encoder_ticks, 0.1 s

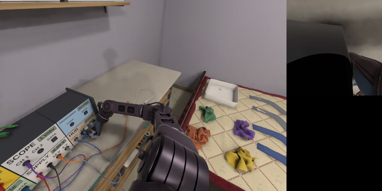R joints 17 57 -22 87 101 -61 128, 500 -267 843, 59 80 -11, -21 2 -98, 0, tips 10 30 90, 15 47 92, 6 38 53, -9 36 47, -18 35 43. Torso joints 642. Base. Head -66 39. Camera 83 -82 1374, 31 -71 -63, -92 -40 0
2242,2700,1796,3035,3200,1352,3509,0,10,30,90,15,47,92,6,38,53,-9,36,47,-18,35,43,642,0,0,2048,1292,2492

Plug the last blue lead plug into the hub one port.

2245,2701,1795,3040,3199,1352,3515,4,10,26,90,15,50,92,6,38,53,-9,36,46,-18,34,44,642,0,0,2048,1292,2492
